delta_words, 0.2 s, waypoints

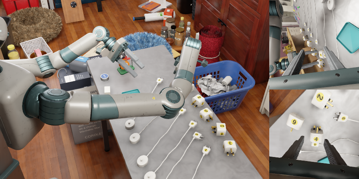R 181 1073 1280, -22 97 11, -48 -1 -88, 68. L -8 978 1284, 69 50 -53, -45 86 23, 65. Camera 1151, -2 65 76, 100 2 0

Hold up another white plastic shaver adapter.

R right 40 up 30 away 27 tipnear 5 cw 11 tipright 6 L left 10 near 31 tipnear 3 cw 11 tipleft 2
